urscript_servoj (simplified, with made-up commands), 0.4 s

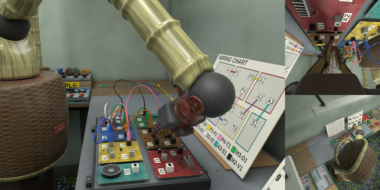R joints 22 56 23 54 27 95 25, 596 -91 892, -46 67 -58, -83 -55 2, 10. Torso joints 256. Base. Camera 711 -701 1160, -25 93 -26, 96 26 1
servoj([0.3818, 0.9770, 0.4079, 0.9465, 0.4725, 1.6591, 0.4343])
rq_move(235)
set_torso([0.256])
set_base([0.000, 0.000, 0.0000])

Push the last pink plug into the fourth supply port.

servoj([0.3819, 0.9900, 0.4096, 0.9402, 0.4728, 1.6490, 0.4329])
rq_move(254)
